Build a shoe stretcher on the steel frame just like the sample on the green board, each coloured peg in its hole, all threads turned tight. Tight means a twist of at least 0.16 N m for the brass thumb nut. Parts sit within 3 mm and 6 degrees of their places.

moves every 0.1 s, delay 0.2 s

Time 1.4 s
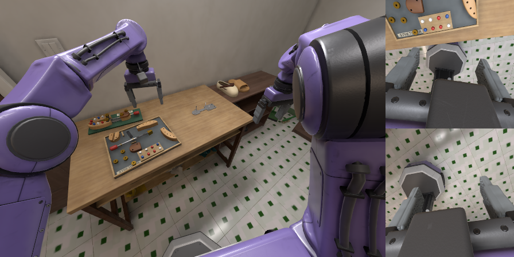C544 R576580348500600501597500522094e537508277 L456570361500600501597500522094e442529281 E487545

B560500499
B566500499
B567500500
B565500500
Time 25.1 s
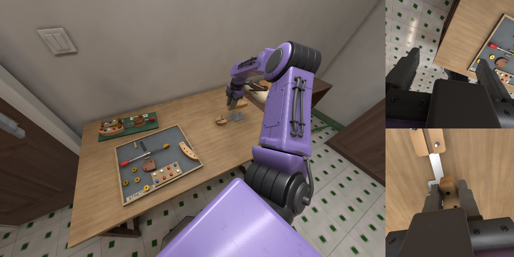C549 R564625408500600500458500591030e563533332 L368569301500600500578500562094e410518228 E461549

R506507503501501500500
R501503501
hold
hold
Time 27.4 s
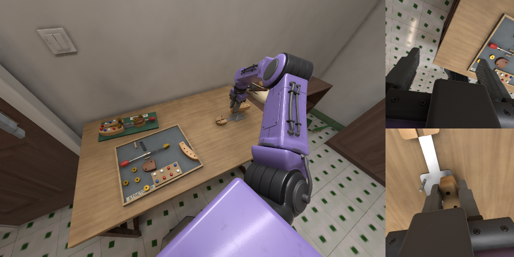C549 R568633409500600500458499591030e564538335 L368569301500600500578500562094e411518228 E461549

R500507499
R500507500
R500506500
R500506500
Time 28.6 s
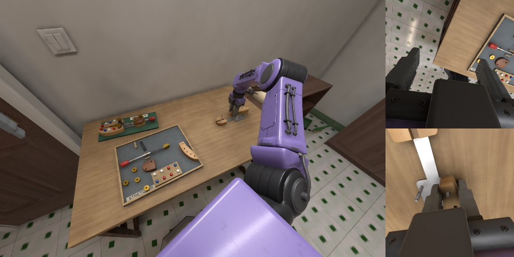C549 R568639410500600500458500591030e564542337 L368569301500600500578500562094e411518229 E461549

hold
hold
R500501500
hold
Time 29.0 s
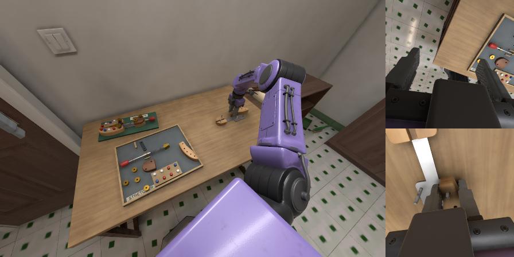C549 R568640410500600501458499591030e564543337 L368569301500600500578500562094e411518229 E461549

hold
R500501500500500500510
R500501500500500500509
hold
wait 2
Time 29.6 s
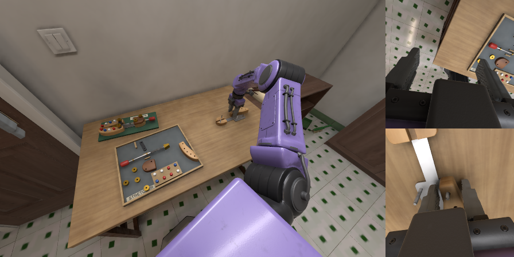C549 R568641410500600500458499591039e564543337 L368569301500600500578500562094e411518229 E461549

hold
R500490500500500500505
R498480498500501500500
R486465489500506500500e490470488
R471458477500513500500
R455464464499522500500
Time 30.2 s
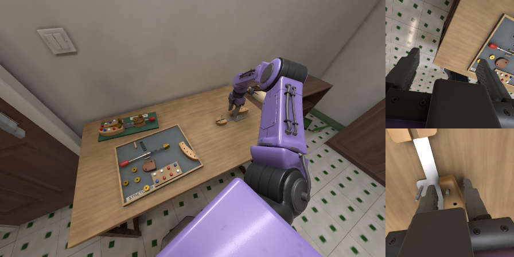C549 R567636409500600501460499592044e564539335 L368569301500600500578500562094e410518228 E461549

R444477454499528500500
R438490448499532500500
R435497446499535500500
R435499446499536500500
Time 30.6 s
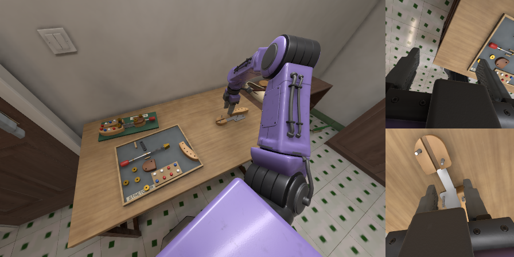C549 R550626396500600501486499599044e553523328 L368569301500600500578500562094e411518229 E461549

R435500445499537500500
R434500445499538500500
R434501445499538501500e444484464
R434501445499538501500e445489461
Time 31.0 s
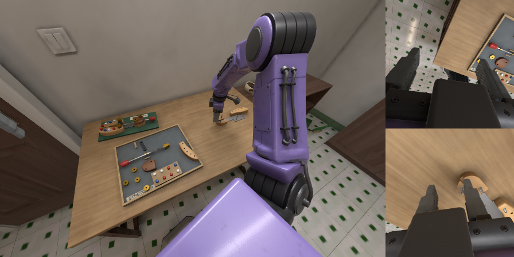C549 R529626379500600501526499596044e536514318 L368569301500600500578500562094e411518229 E461549

R434501446499537501500
R434501445499535500500
R435502446499533500500
R440506451499529500500e466501464
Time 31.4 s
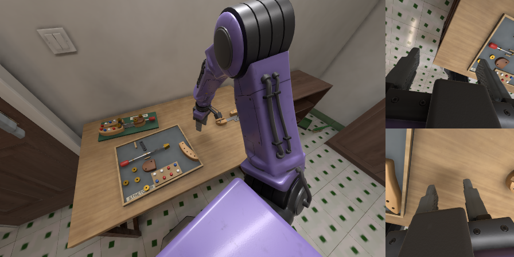C549 R508626362500600501563499577044e519511304 L368569301500600500578500562094e411518229 E461549

R449511457499524501500e479502478
R463516469499515501500e491503495
R477518480
R488515490
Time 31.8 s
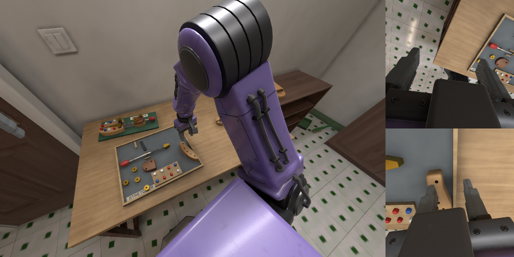C549 R491629348501600501583499556044e510511295 L368569301500600500578500562094e411518229 E461549

R495510496
hold
hold
hold
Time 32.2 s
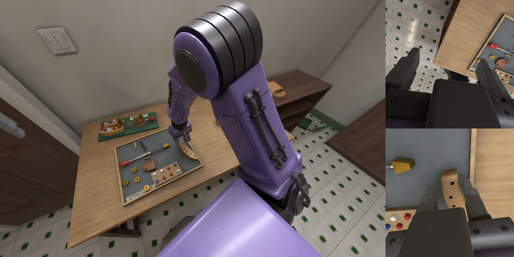C549 R487633345500600500584500554044e508512297 L368569301500600500578500562094e411518229 E461549

hold
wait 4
R501507500500501500500
R501514499
R501518499
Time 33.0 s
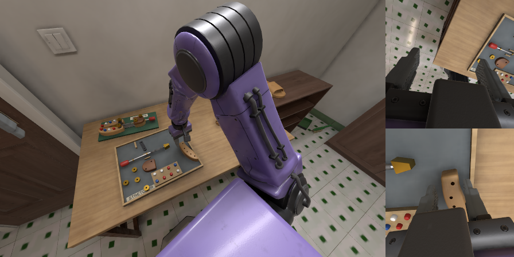C549 R487633345500600500584500555044e508513297 L368569301500600500578500562094e411518229 E461549

R500517500
R500513500
R500508500
hold
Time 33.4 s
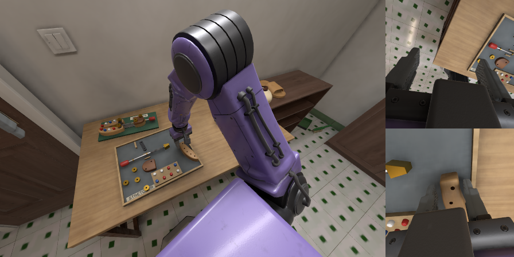C549 R488638345500600500584500554044e507515300 L368569301500600500578500562094e411518229 E461549

hold
hold
R500500500500500500460
R500500500500500500460
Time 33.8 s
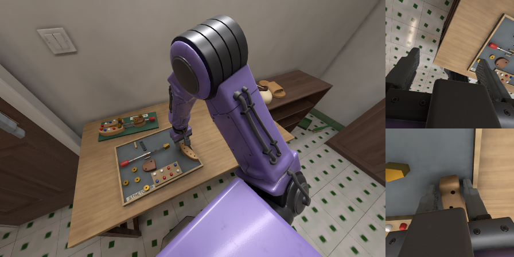C549 R488640345500600500584500554044e506516301 L368569301500600500578500562094e411518229 E461549

R500500500500500500467
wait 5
R500491500
R502481501500499500500
R511463506500494500500
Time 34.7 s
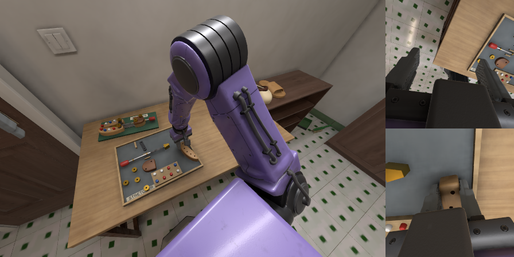C549 R488640345500600500584500554033e507516301 L368569301500600500578500562094e411518229 E461549

R524452514500487500500
R542456525500479500500
R558471534500473500500
R568487540500468499500
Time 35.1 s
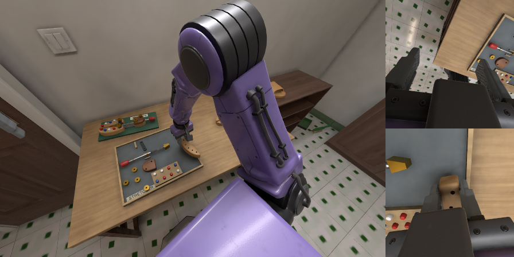C549 R492628348500600500580500560033e516509297 L368569301500600500578500562094e411518229 E461549

R571496543500466499500
R572499544500464499500e550504532
R572500543500463499500
R573501543501463499500
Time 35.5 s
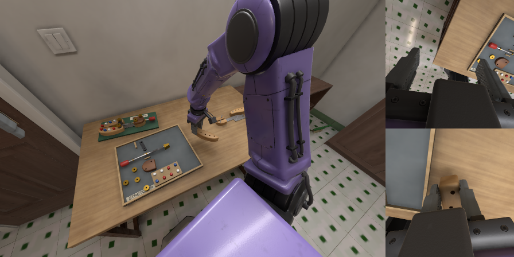C549 R512623360499600500554500584033e533507306 L368569301500600500578500562094e411518228 E461549

R573501543501463499500
R573501544501463499500
R573501544500464499500
R573501544500465499500
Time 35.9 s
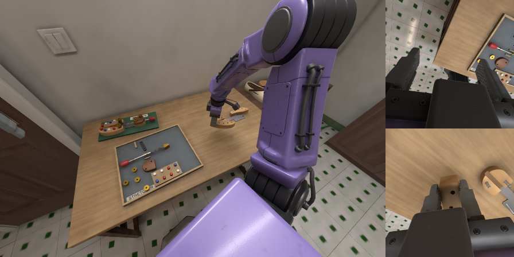C549 R536623374499600500515500599033e551511315 L368569301500600500578500562094e411518229 E461549

R572501543501467499500
R566504539501472499500e533528517
R558507534501477499500e523527517
R542511525501485499500
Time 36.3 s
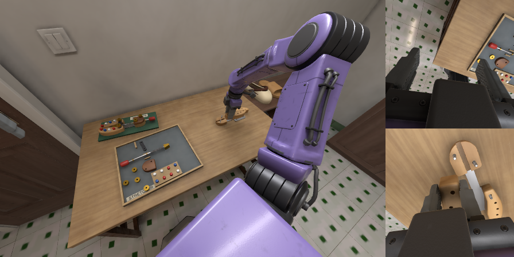C549 R559623388499600500476500597033e568521321 L368569301500600500578500562094e411518228 E461549

R528513517
R515512508
R507508504
R502504501
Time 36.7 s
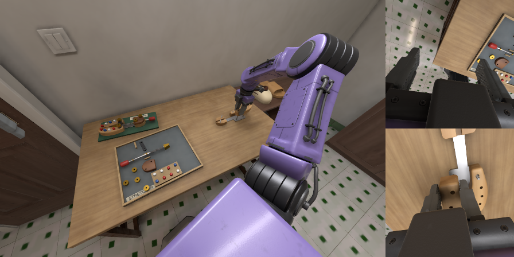C549 R572627396500600500460500592033e572527325 L368569301500600500578500562094e411518228 E461549

hold
hold
hold
hold
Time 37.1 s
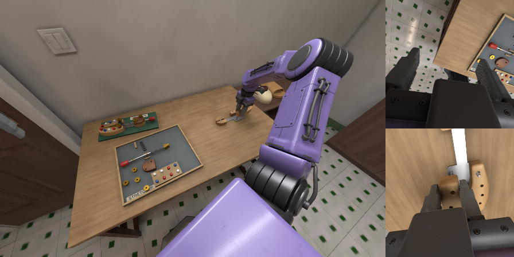C549 R573628397500600500460500592033e572528326 L368569301500600500578500562094e411518228 E461549

R500501500
R500503500
R500505500
R500506500
R500506500
R500506500
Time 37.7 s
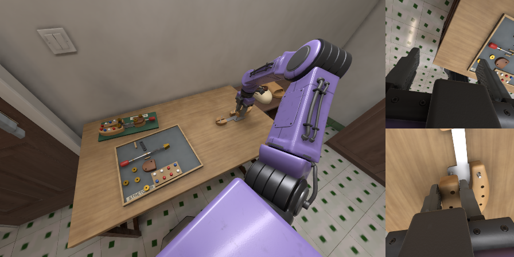C549 R574630397500600500460500592033e572529326 L368569301500600500578500562094e411518228 E461549

R500506500
R500507500
R500507500
R500507500
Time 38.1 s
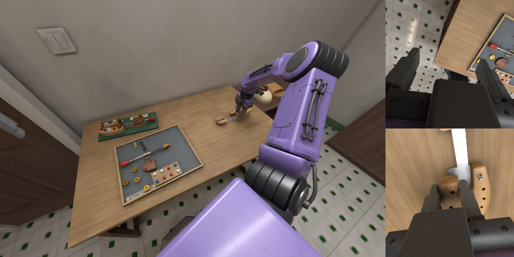C549 R574632397500600500460500592033e572530327 L368569301500600500578500562094e411518229 E461549

R500506500
R500506499
R500506499
R500507499
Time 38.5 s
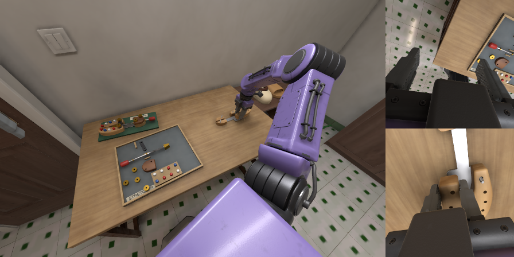C549 R574634397500600500460500592033e572531328 L368569301500600500578500562094e411518228 E461549

R500507500
R500507500
R500506500
R500506500
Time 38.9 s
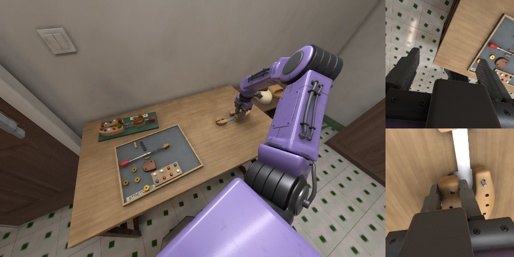C549 R574637397500600500460500592033e572532329 L368569301500600500578500562094e411518228 E461549

R500506499
R501506499
R501506499
R501505499
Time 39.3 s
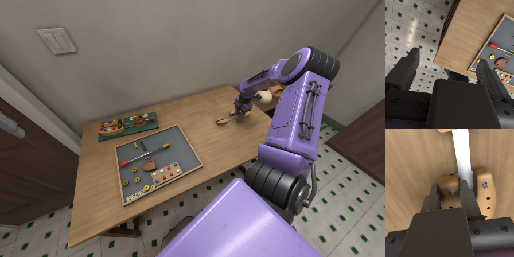C549 R574639397500600501460499592033e572533329 L368569301500600500578500562094e411518228 E461549

R500504499
hold
R500501499
hold
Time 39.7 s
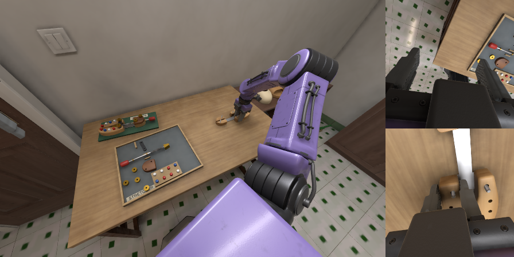C549 R574640397500600501460499592033e572534330 L368569301500600500578500562094e411518229 E461549

hold
R500502499499500500510
hold
R500501500
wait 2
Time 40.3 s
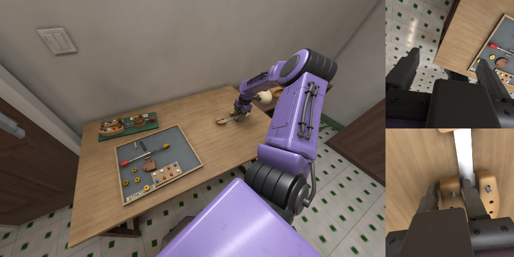C549 R574641396500600500460500592043e572535330 L368569301500600500578500562094e411518229 E461549

hold
R500490500
R499480499
R493468496
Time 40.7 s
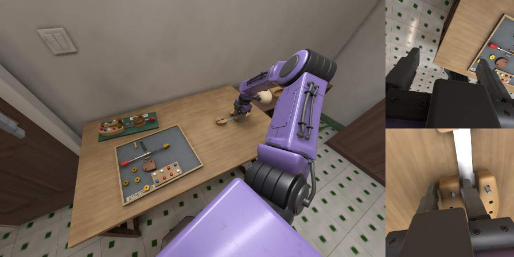C549 R574640396500600500460500592043e572534330 L368569301500600500578500562094e411518229 E461549

R483463491
R464467482
R446476474500499500500
R432486467
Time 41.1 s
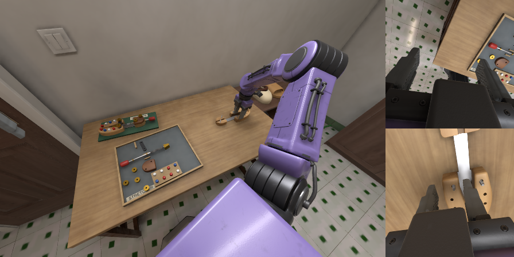C549 R569630394500600500460500592043e570527325 L368569301500600500578500562094e411518229 E461549

R427494464
R425498463500499500500
R425500463
R425500463
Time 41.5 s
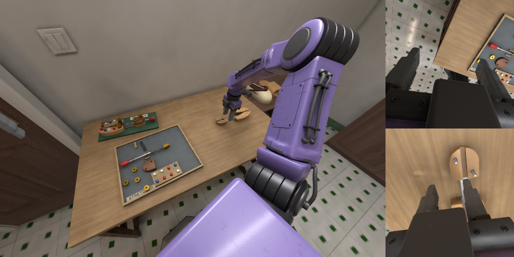C549 R547626384500600501459500591043e559517320 L368569301500600500578500562094e411518229 E461549

R425500462499499501500
R425501462499498501500
R425501462
R425501463
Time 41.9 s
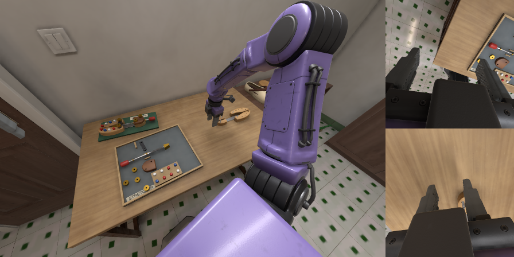C549 R523626372501600501458500591043e546512317 L368569301500600500578500562094e411518229 E461549

R425500463
R425500463499499501500
R424500462500498501500
R424500462e455504483
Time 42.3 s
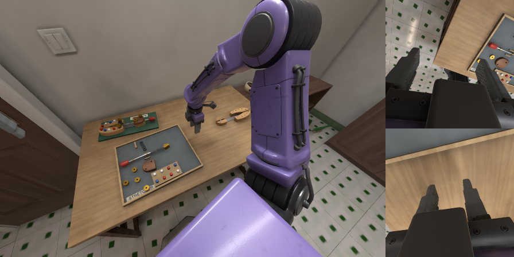C549 R498626360501600500457500590043e532511312 L368569301500600500578500562094e411518229 E461549

R424501462e454507482
R424501463499499501500e455510482
R426502463e458513484
R432505466499499501500
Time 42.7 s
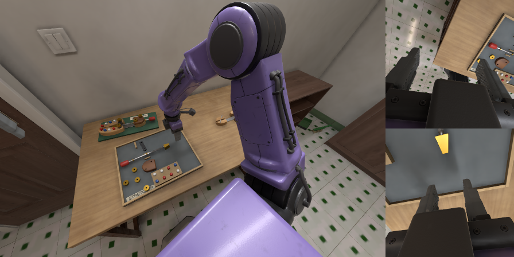C549 R474627348501600501456500590043e517513307 L368569301500600500578500562094e411518229 E461549

R442510470
R458515479
R473517487
R486514494
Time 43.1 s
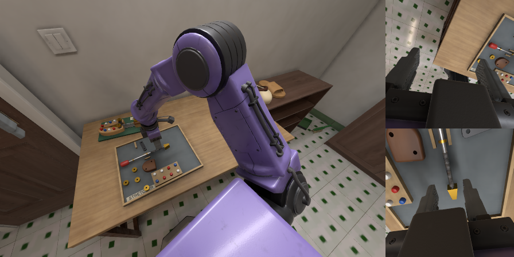C549 R454629339501600500455500589043e505518303 L368569301500600500578500562094e411518229 E461549

R494509498
R498504499
hold
hold
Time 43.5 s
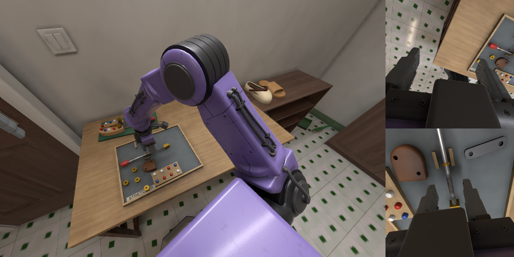C549 R451633337500600500455500589043e502521303 L368569301500600500578500562094e411518229 E461549

hold
R501509500500500500479
R501517500
R501524500
R500523500
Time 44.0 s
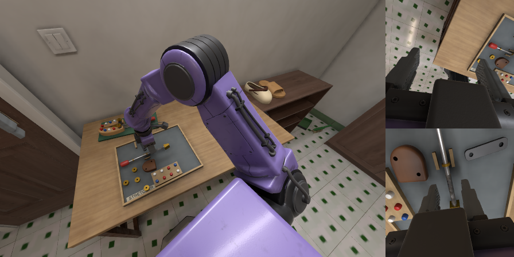C549 R451634337500600500455500589022e501522304 L368569301500600500578500562094e411518229 E461549

R500517500
R500511500
hold
hold
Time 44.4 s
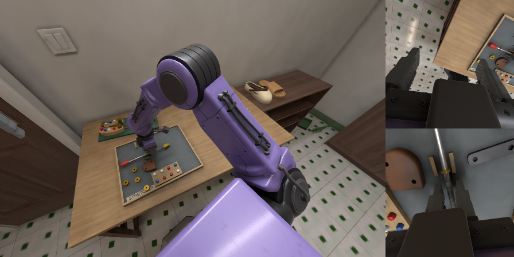C549 R451641337500600500455500589022e499525305 L368569301500600500578500562094e411518228 E461549

hold
hold
R501500499500500500478
hold
hold
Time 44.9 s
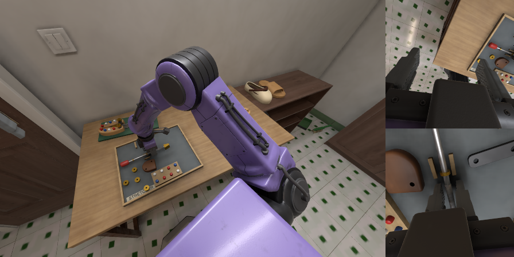C549 R451642337500600500455500589022e499525306 L368569301500600500578500562094e411518229 E461549

hold
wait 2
R500491500
R500481501
R501466502
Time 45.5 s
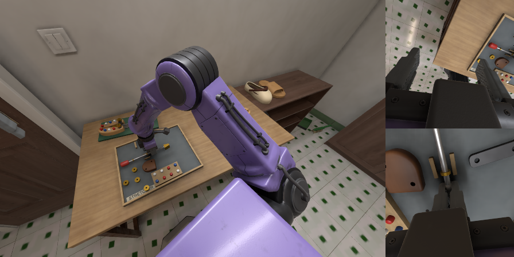C549 R451642337500600500455500589007e499525305 L368569301500600500578500562094e411518229 E461549

R506456504
R521451511
R538454520
R554466531500501500500
